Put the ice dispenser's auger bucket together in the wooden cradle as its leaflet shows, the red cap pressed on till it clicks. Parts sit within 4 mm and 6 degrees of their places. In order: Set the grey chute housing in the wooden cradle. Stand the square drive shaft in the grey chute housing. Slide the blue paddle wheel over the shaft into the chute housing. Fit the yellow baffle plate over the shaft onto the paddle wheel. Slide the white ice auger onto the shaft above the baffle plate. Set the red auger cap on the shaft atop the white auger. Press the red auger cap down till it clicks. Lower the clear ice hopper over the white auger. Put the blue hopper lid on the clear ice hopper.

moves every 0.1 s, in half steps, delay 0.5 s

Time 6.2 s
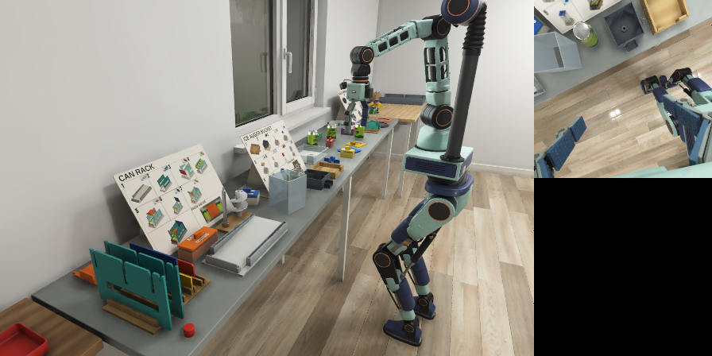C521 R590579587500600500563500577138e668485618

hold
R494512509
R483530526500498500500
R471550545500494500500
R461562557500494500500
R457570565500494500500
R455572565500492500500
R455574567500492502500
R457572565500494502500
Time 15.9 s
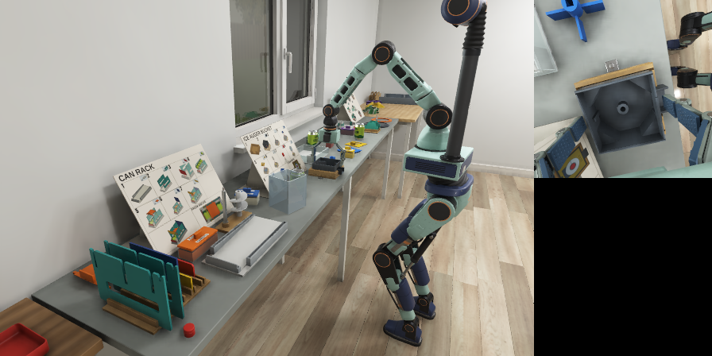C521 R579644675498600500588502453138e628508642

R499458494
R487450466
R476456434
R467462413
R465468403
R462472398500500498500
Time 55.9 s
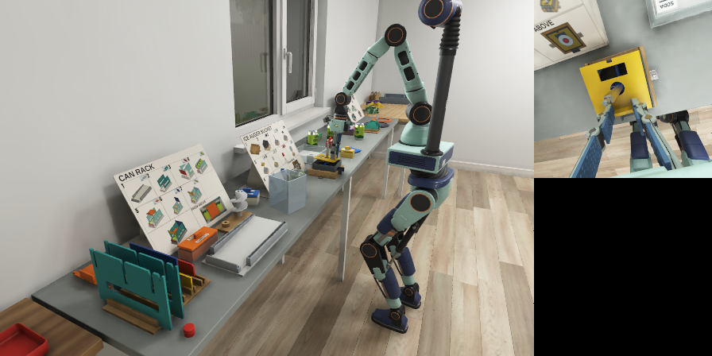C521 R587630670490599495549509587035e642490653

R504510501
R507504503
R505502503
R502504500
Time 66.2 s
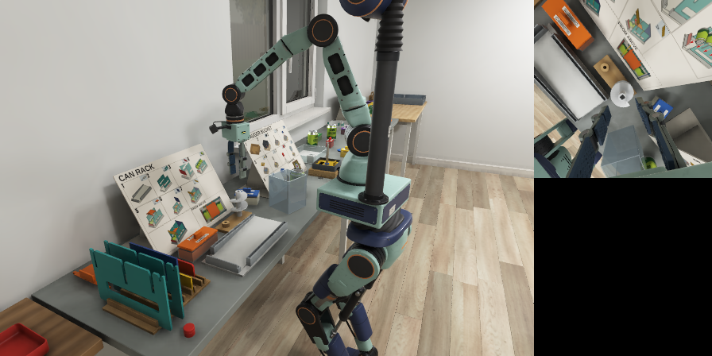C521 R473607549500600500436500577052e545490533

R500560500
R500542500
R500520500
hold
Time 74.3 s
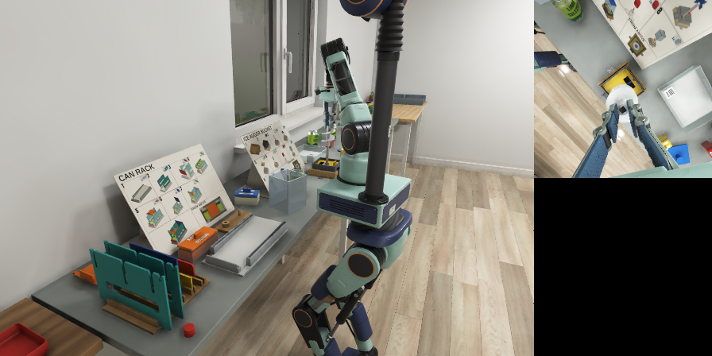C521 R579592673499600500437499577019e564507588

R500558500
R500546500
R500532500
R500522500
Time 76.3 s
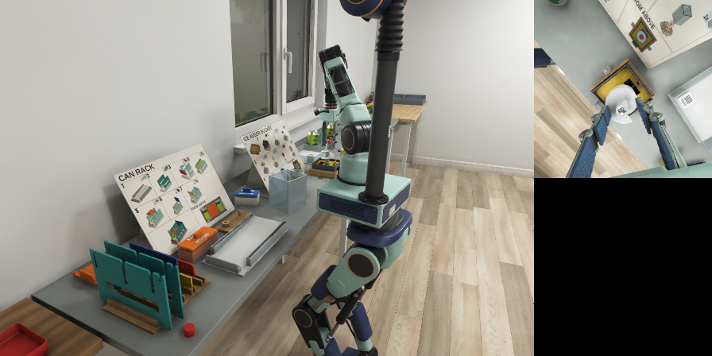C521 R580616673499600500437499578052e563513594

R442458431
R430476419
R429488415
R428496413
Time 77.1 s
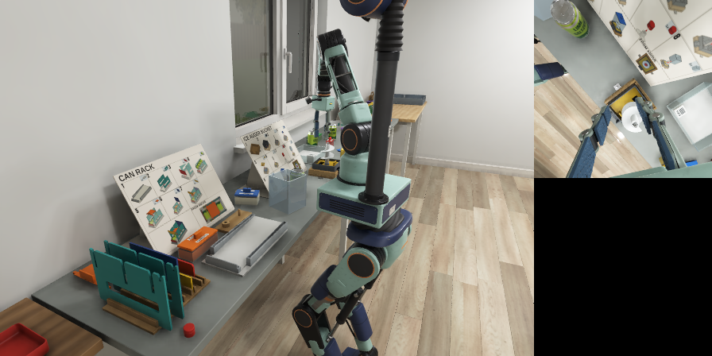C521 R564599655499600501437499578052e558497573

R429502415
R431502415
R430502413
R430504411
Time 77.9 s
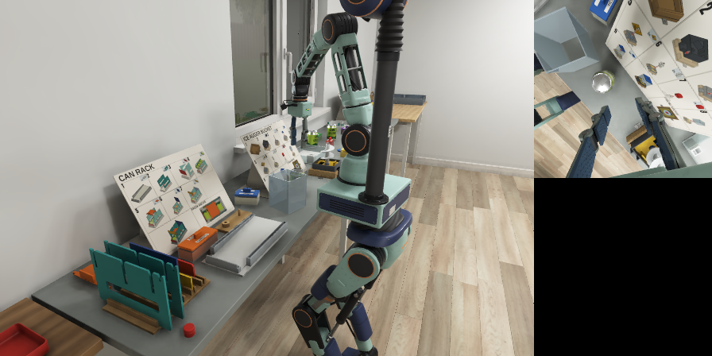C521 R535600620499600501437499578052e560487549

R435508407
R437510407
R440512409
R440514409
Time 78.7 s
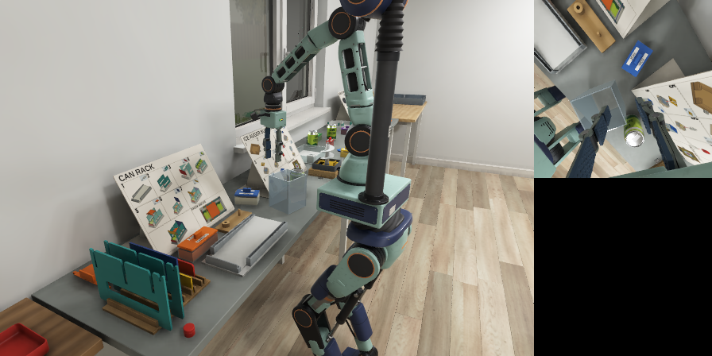C521 R504604579499600501437499578052e563484536

R451522404
R453524404499506504500
R457524403499516506500
R460524400502522510500
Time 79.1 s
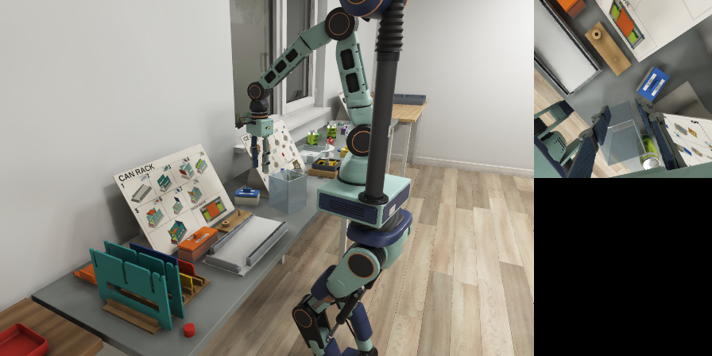C521 R492607561499600501437499577052e559485534

R464524397503524512500
R468524396501526512500
R472522396500526510500
R475520393500526510500
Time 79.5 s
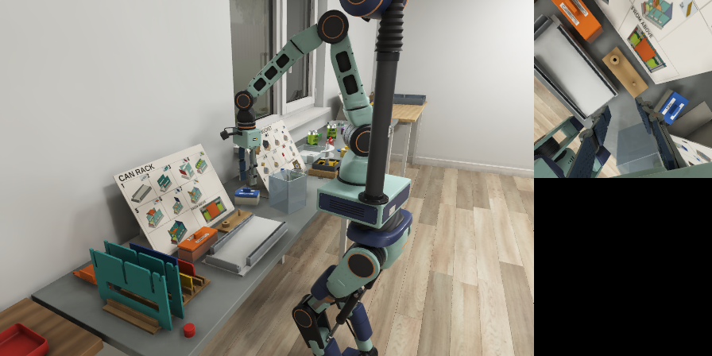C521 R481612540498600501439498580052e551487529

R481520390501526512500
R487520390499526513500
R491518391499526513500e498518431
R493516393499526513500e505520427
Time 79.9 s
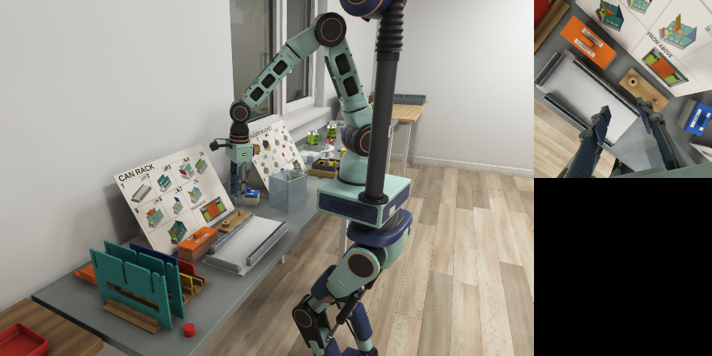C521 R473618515490599505458492590052e545490519

R499516392498524511500e509522428
R505514389496524511500
R510512392497524513500
R511512389497526513500
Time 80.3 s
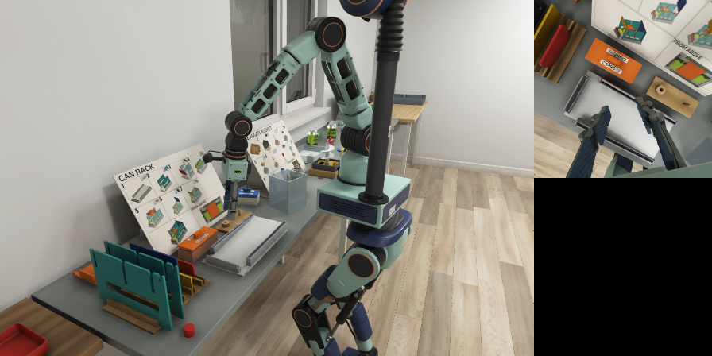C521 R469622495484598507474489596052e543493509

R510514392497524513500
R508514392497524513500
R506514392497524513500
R499516390495524513500
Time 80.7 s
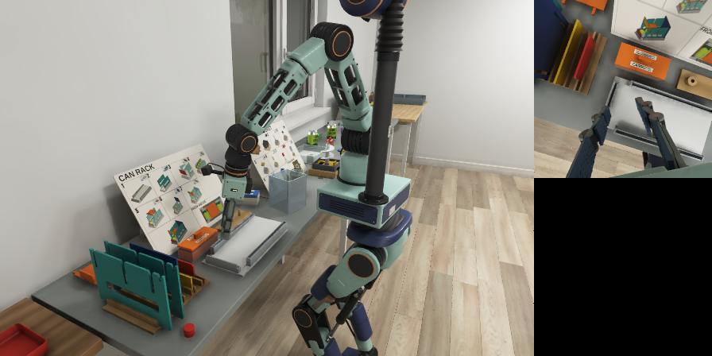C521 R469625471477597510493488599052e544498493

R493520391495524513500e496556444
R487522390495524513500e481562451
R478524396493522514500e476570454
R472526400494518511500e476582454
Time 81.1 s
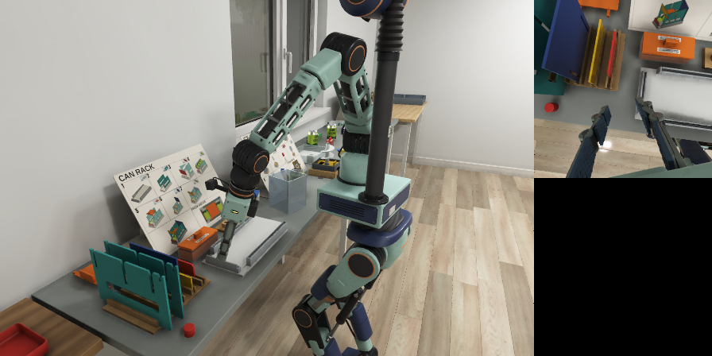C521 R471627447470594513513490599052e549506477

R463526404496514509500
R460524417495508505500
R465520440
R476510466
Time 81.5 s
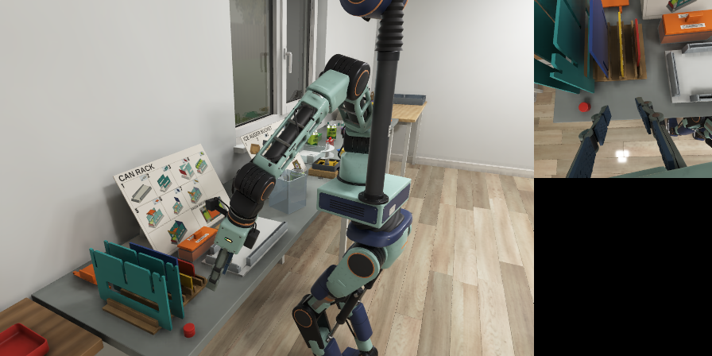C521 R468632423464592517532495595052e549519463

R489504486
hold
hold
R487510505
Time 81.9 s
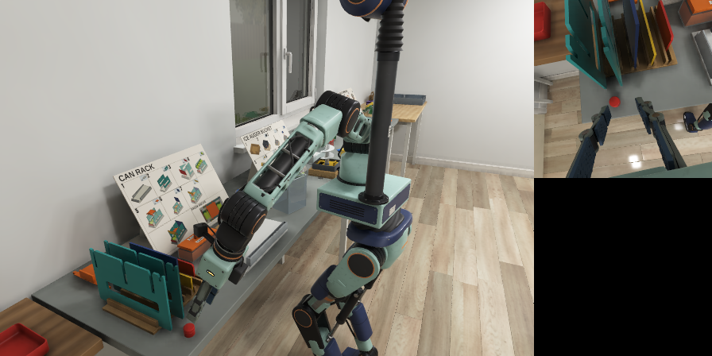C521 R461637404461590518541499591052e543539454

R476524511
R480540512
R491544506
R498538500
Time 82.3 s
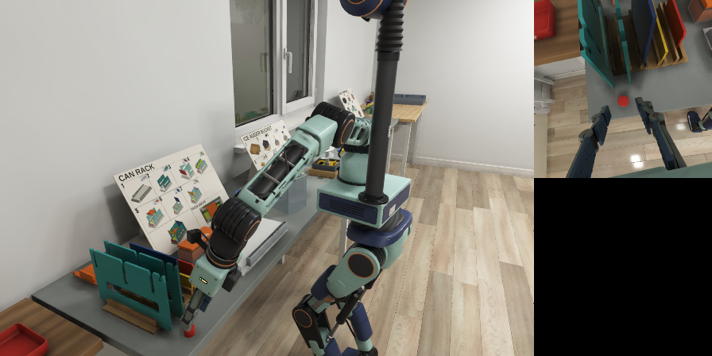C521 R459638401460590517540500592052e540545452

R498530500
R500514500
hold
hold
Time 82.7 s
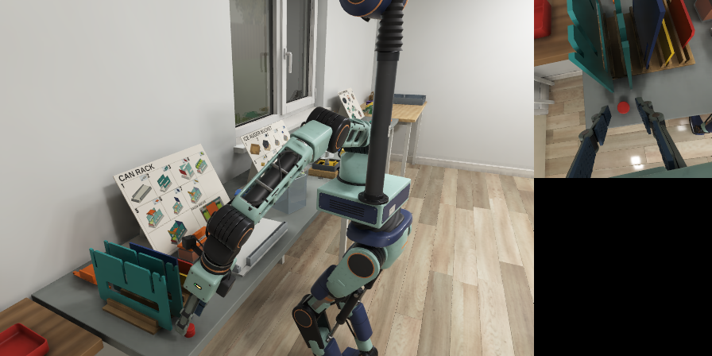C521 R455644403461590517540500592052e537548453

R500500500
R500500500500500500460
R500500500500500500460
R500500500500500500460
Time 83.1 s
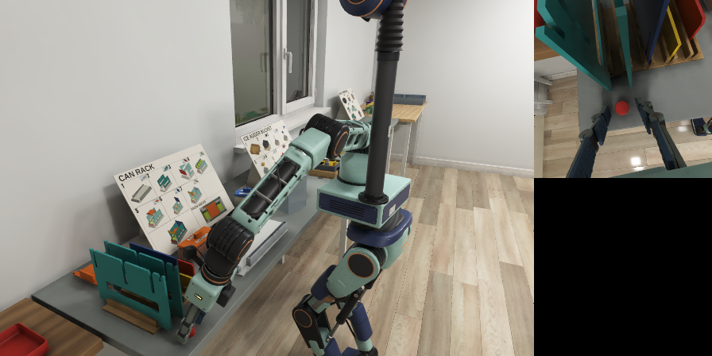C521 R455649403460590517540500592052e537552452

R500500500500500500460
R500500500500500500468
hold
hold
hold
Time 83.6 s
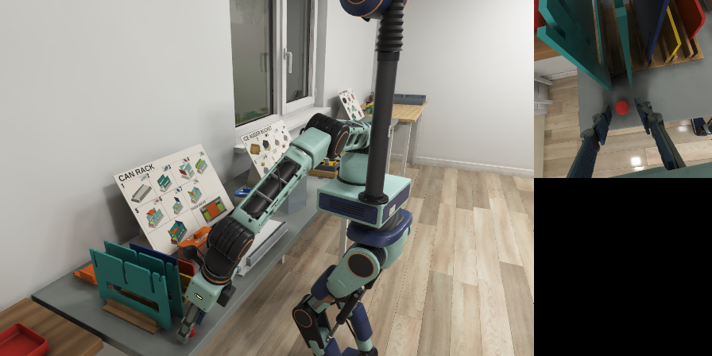C521 R455649403460590517540500592044e537552452

R503474503
R510448510
R531432530
R548436553
R547446576
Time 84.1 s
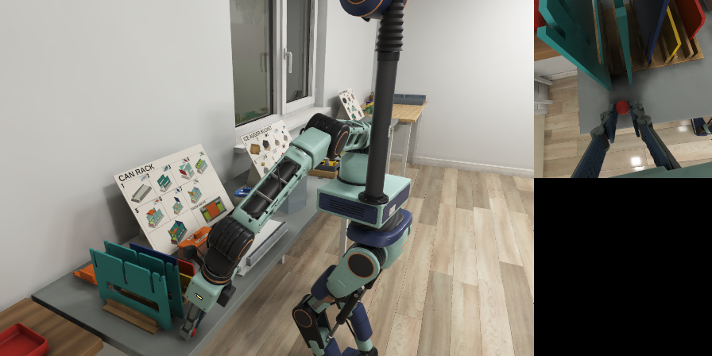C521 R455649403460590517540500592025e537552452

R535460595502504500500
R520472604502512500500
R511476610502524500500
R505480609502530498500
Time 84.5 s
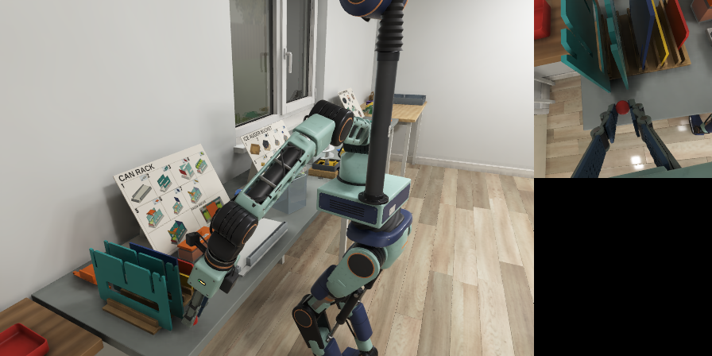C521 R460638408460590516539501592025e543535455

R499482609503532497500
R495482610502534500500
R495482610502534500500
R495484611502534500500
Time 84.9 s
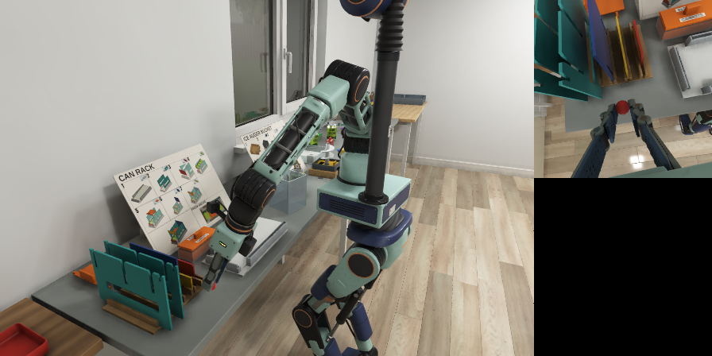C521 R466631425460590518543501590025e549520462

R493484612502534500500
R494484608502532500500e482476541
R495482610500532500500
R497484611500532500500
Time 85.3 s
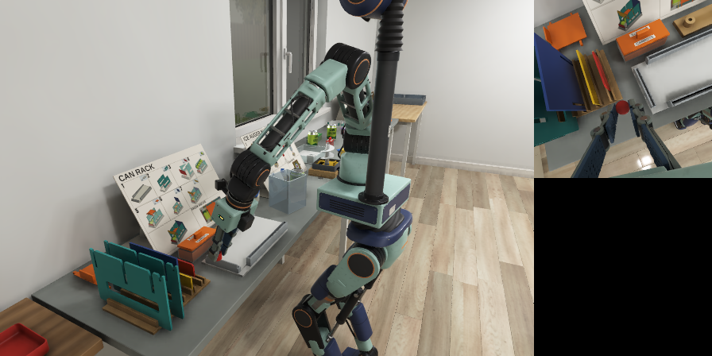C521 R467627449466590526562501578024e550512469

R501484608502532498500
R501482610502534498500
R503480608500534500500
R507480609502532500500
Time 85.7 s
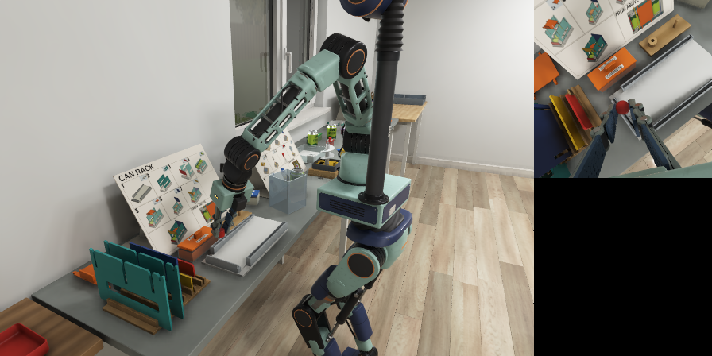C521 R466623476474590535581500558024e547505479

R509480609502532500500
R512480606502532500500
R516480605500532500500
R521478608500532500500
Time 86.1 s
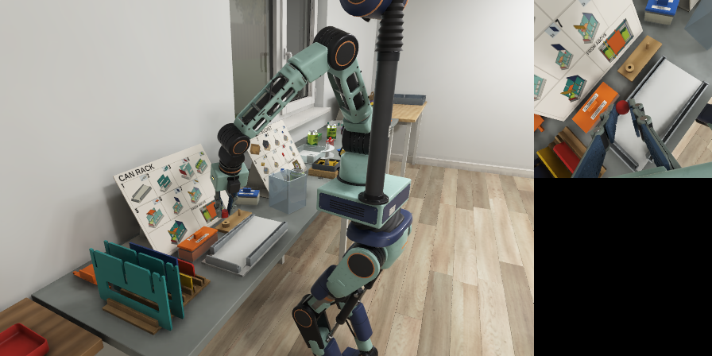C521 R466619500484590540593500537024e545501487

R523478608502532500500
R528478602502530500500
R532478600502526500500
R536476603502516500500
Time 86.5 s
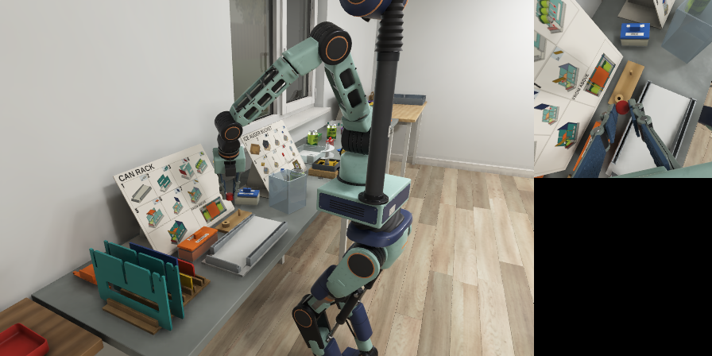C521 R468615520493590542599500516024e543499492

R540478602
R543480597
R546482599
R550484598
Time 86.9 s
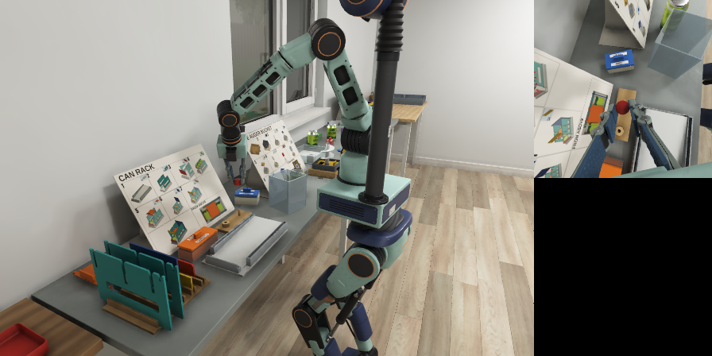C521 R474610543503590543600500492024e542496500

R553486595
R557486592
R560488591
R562490589
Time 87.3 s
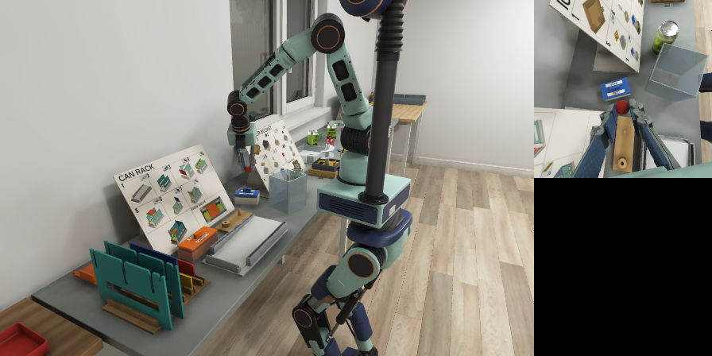C521 R483606565506590543599500485024e545492510

R564492587
R569494585
R569494585
R571496585
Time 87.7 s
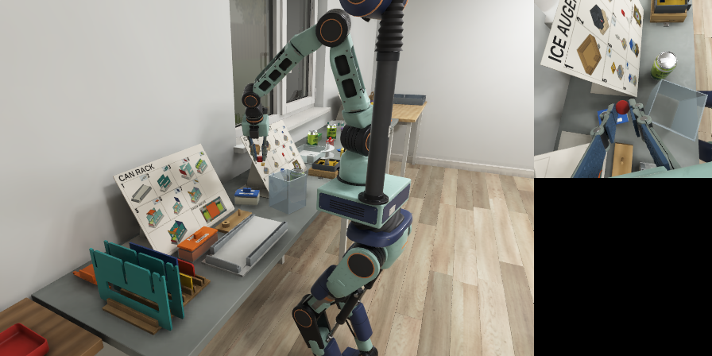C521 R494603586507590543599500485024e551488519

R571496585
R573496585
R570496581
R575498582
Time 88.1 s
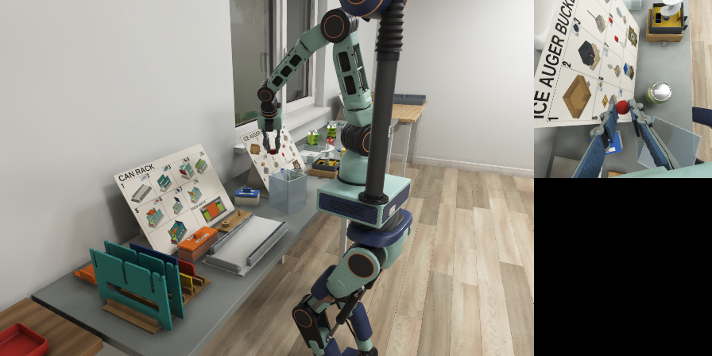C521 R509601604507590542599500486024e557486527

R574498580
R575498582
R577498582
R576500580
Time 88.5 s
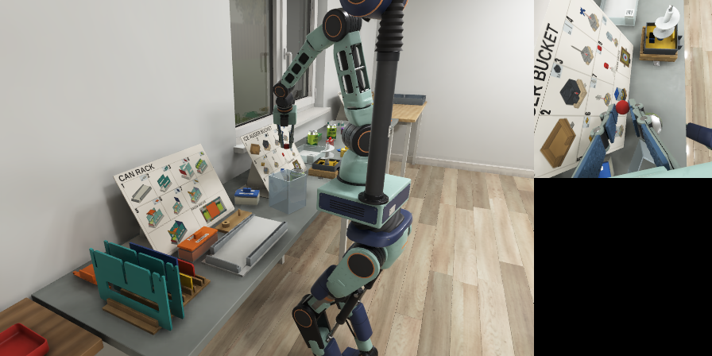C521 R525600622507590542599500486024e559485533

R579500581
R576500578
R580500579
R578502577
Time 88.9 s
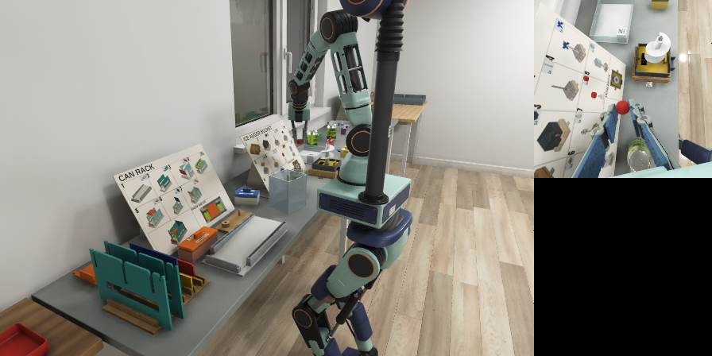C521 R541600640507590542599500485024e557486541

R571506573
R554512554
R536516535
R518510517
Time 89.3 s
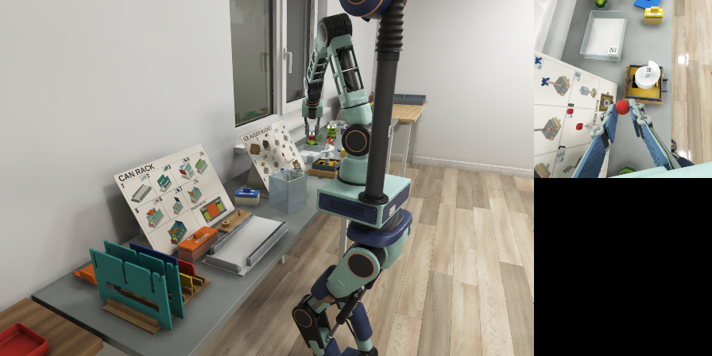C521 R558600657507590542599499485024e557489553

hold
R500498500
hold
hold
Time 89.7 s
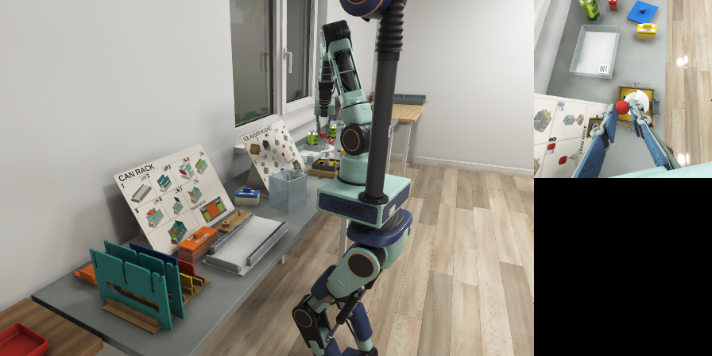C521 R573601672507591542599500486024e560493567

hold
R508500490
R517500482500500502500
R519504482
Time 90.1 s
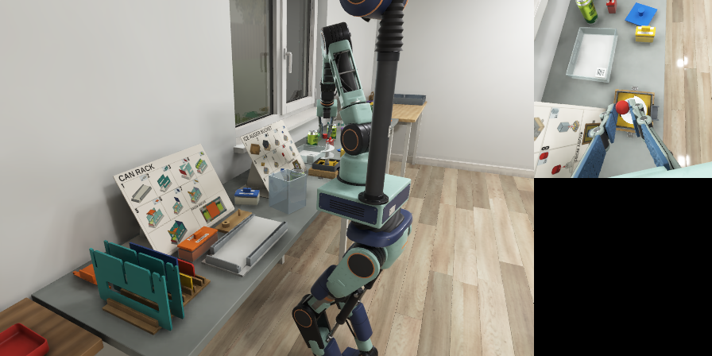C521 R575602674507590543599499486024e561494569

R514510487
R507514492
R502514500
R501516504
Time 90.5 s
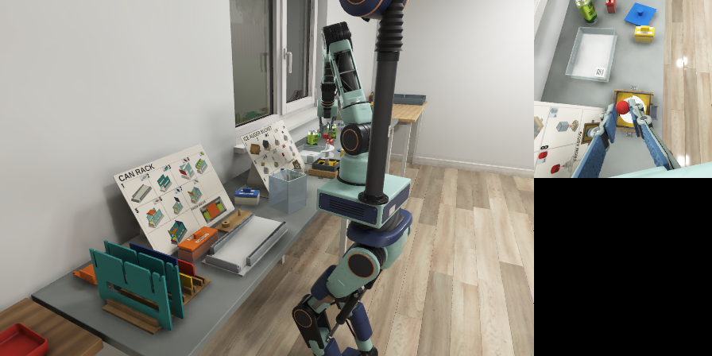C521 R576602672507590543599499486024e561494568

R501514506
R503514503
R500516500
hold
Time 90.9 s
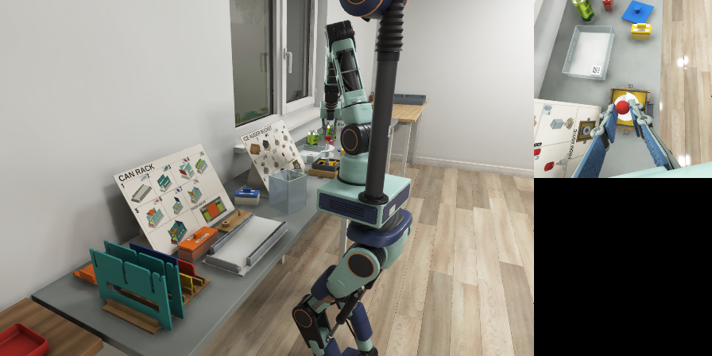C521 R578604670506590543599500486024e564493567

R500504498
hold
hold
hold
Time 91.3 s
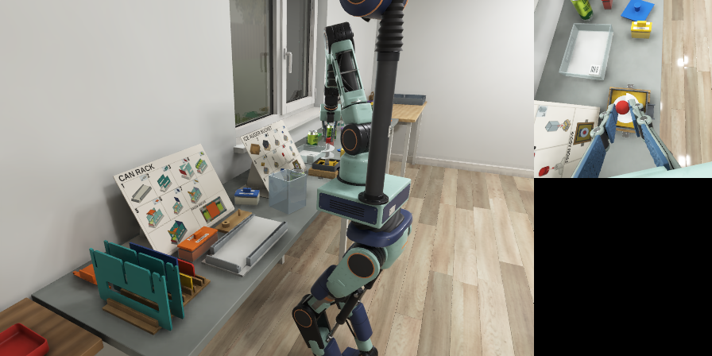C521 R579608671506590543599500486024e563494570

R500498500500500500511
hold
R500500500
hold
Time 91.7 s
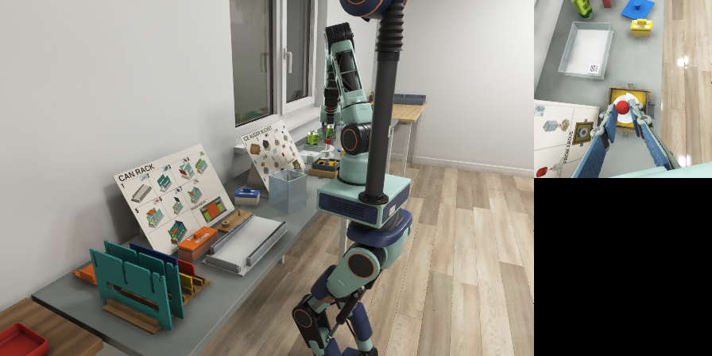C521 R579609671506590543599500486024e563494570

hold
hold
R500500500498500500500
R500498502492500502500
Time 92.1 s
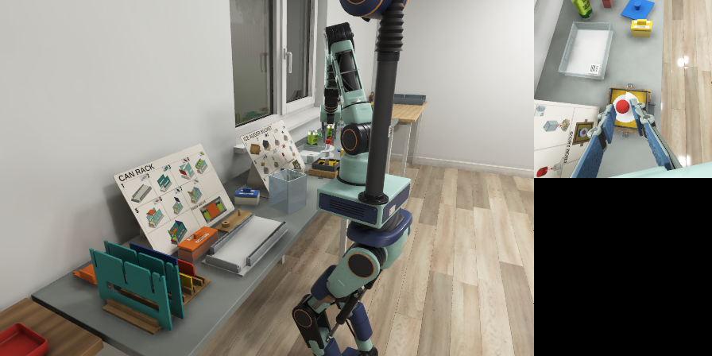C521 R579609671506590543599500486036e563494570

R501496504486500501500
R501492506478500503500e488518529
R501490506472500504500e490526539
R500490508470500504500
R502490508468502505500
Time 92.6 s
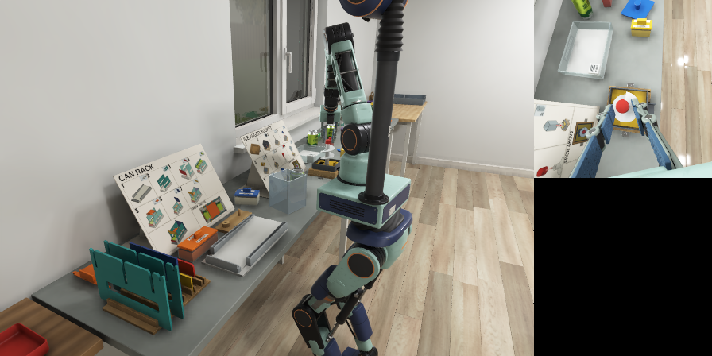C521 R579609671505591541599501486036e563495571

R499490506470500504500
R499492506474500503500
R501494504480500502500
R500496502486500503500
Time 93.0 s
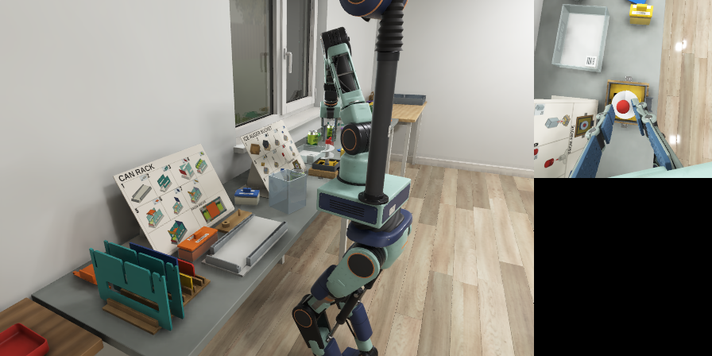C521 R579606672503597523599500485036e562500578

R500498500492500502500
hold
hold
R500500500500500500464
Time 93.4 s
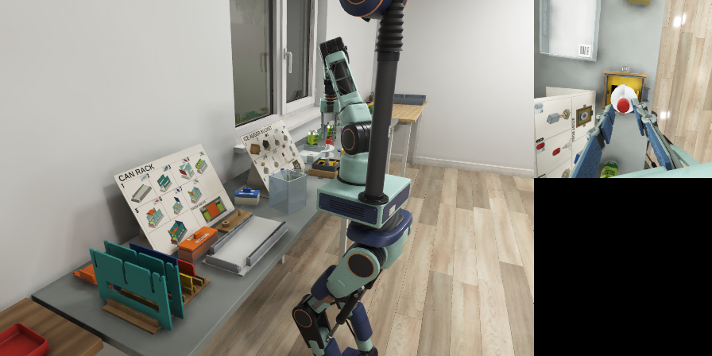C521 R579605673501600505599500485036e563506587

hold
hold
hold
hold
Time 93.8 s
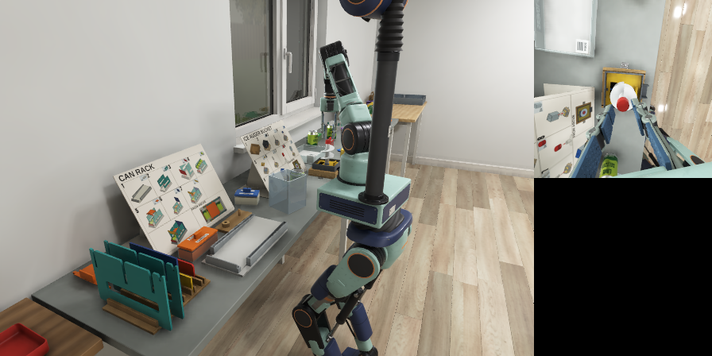C521 R579604673500600500599500485036e563509591

hold
hold
hold
R500506500
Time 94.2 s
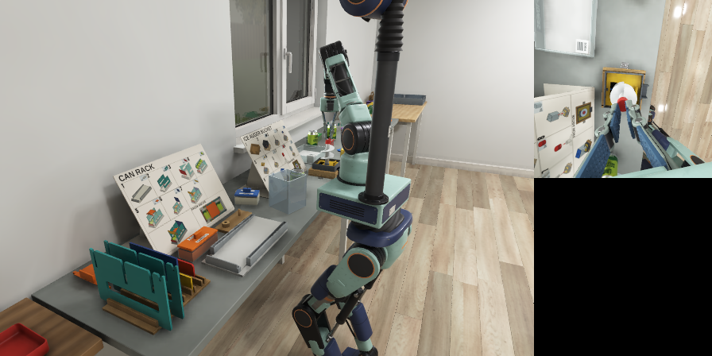C521 R579604673500600500599500485006e563509591

R500514500
R500518500
R500518500
R500518500
R500526500
R500532500
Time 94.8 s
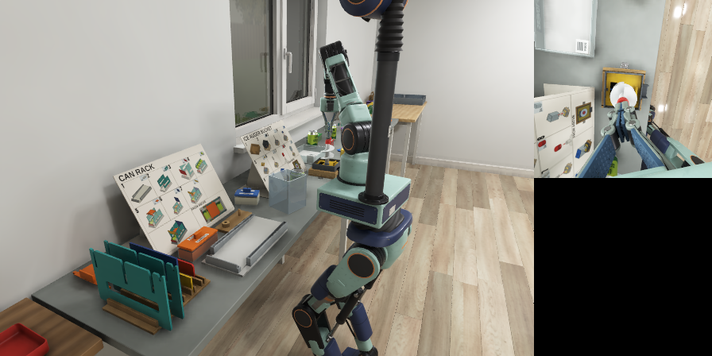C521 R579605673500600500599500485000e563509591

R500534498
R500536498
hold
hold
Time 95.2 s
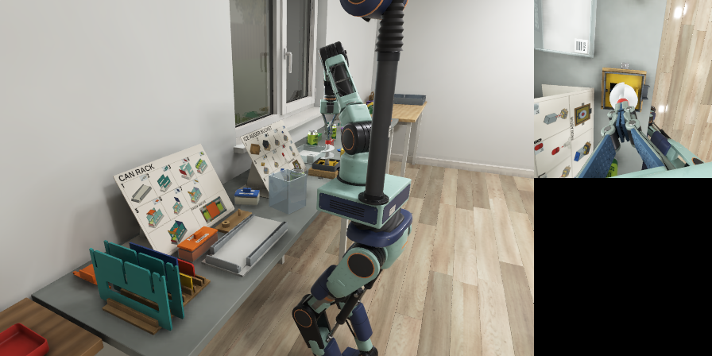C521 R579607673500600501599500485000e563510591

R498522500
R498508500
R498490498
R500472498
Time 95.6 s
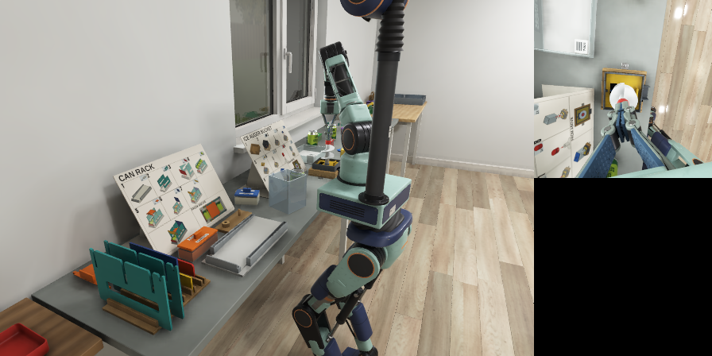C521 R579607673500600501599500485000e563510592

R502472500
hold
hold
R498500500
hold
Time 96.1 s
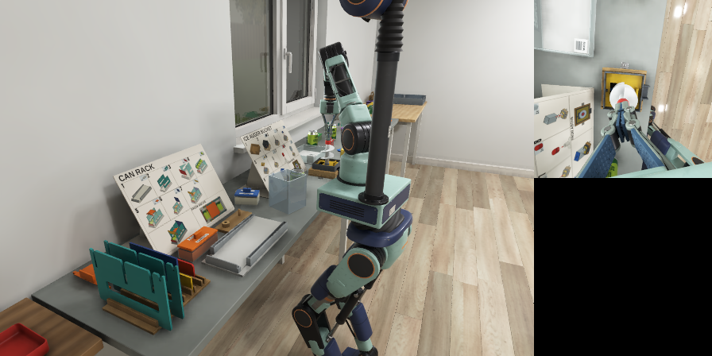C521 R579607673500600500599500485000e563510591

hold
R497484495500498500540
R489470486500496500540
R470474464500492500540
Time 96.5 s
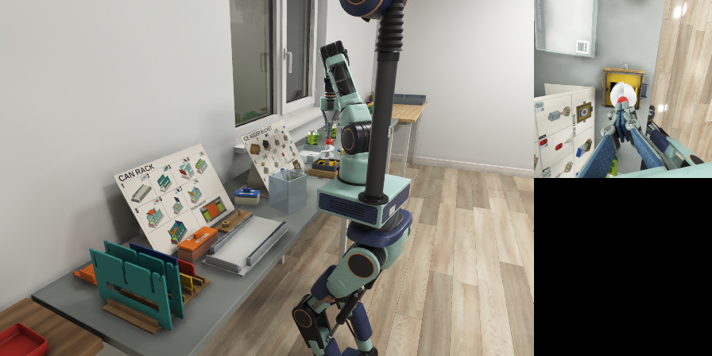C521 R579603673500600500599500485000e564509590

R451492441500484500540
R437502426500480500540
R434506420500480500540
R433510418500478500540
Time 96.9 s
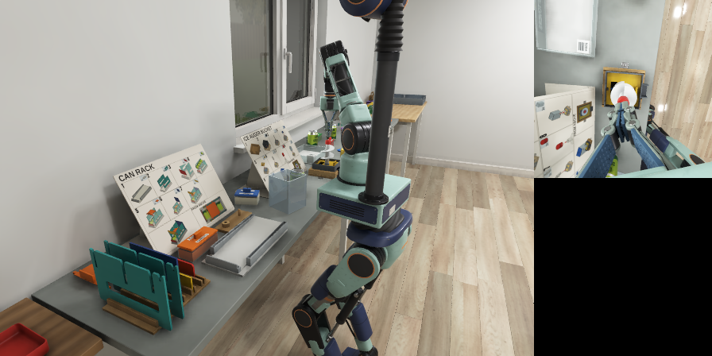C521 R579602673500600500599500486000e564508590

R434512420498478500540
R434514420498478500540
R434514420498478500540
R434514420498480500538
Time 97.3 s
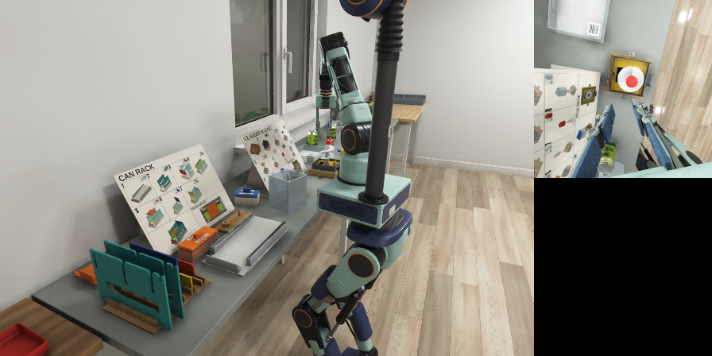C521 R569599662500600500600500496043e561500579

R432514420498478500500
R434514420500478500500
R433514418500478500500
R434514420498478500500
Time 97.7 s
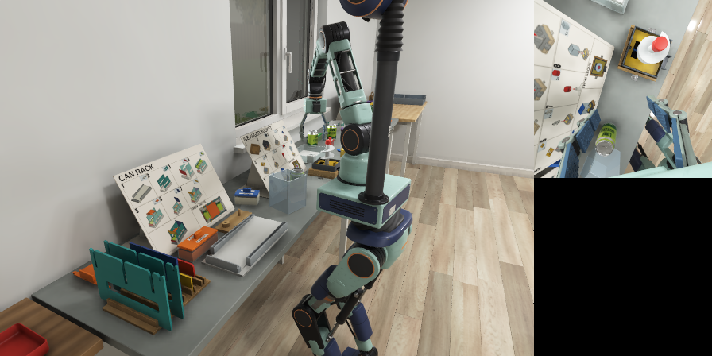C521 R555601645500600500599500512100e560493565

R434514422498480500500
R434514422498480500500
R436514420498478500500
R434514420498478500500
